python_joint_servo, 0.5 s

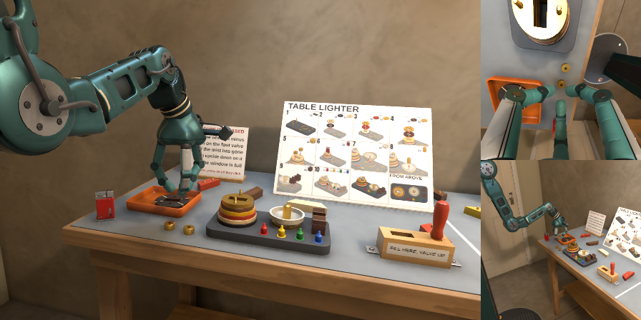R joints -8 8 102 -14 -75 -159, 474 32 94, -5 0 -100, -97 24 5, 20, tips 0 -20 151, 15 9 150, -16 9 150. Torso joints 833. Base. Camera -19 -307 300, 90 37 -24, 39 -92 4
arm.servo_j([-0.142, 0.135, 1.772, -0.241, -1.301, -2.773])
arm.gripper.move(0.020)
arm.move_thumb(0.000, -0.020, 0.151)
arm.move_index(0.015, 0.009, 0.150)
arm.move_middle(-0.016, 0.009, 0.150)
torso.move(0.833)
base.move(0.000, 0.000, 0.000)

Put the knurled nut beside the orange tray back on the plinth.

arm.servo_j([-0.194, 0.104, 1.656, -0.264, -1.173, -2.704])
arm.gripper.move(0.029)
arm.move_thumb(0.000, -0.023, 0.152)
arm.move_index(0.020, 0.012, 0.153)
arm.move_middle(-0.020, 0.011, 0.153)
